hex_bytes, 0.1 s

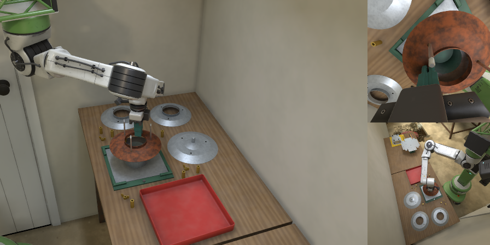R -131 924 1204, 0 100 0, -16 0 -99, 3. Base. Camera 1044, 4 58 81, 100 -6 0

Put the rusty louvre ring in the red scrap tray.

80080076E800800800FFF800800800
